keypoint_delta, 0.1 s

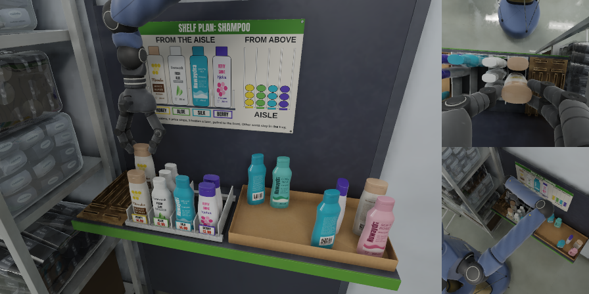R -247 355 726, -2 99 -11, -97 1 24, 41, tips 0 -32 176, 15 30 178, -15 31 178. Base. Camera 605, -1 45 90, 100 2 0

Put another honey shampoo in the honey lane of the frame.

R499528495486500505515500498t500529489i500477492m500475492
